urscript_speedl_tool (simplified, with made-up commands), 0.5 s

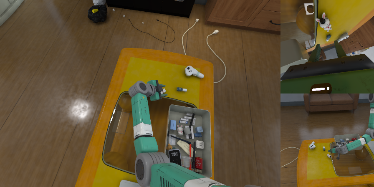R 146 759 360, 70 65 30, -19 -24 95, 45. Base. Camera 850, 0 91 41, 100 0 0

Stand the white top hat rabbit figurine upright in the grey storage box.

speedl(in_tool([0.077, 0.007, -0.022, -0.16, -0.31, -0.57]), a=5)
rq_move(110)
set_base([0.000, 0.000, 0.000])
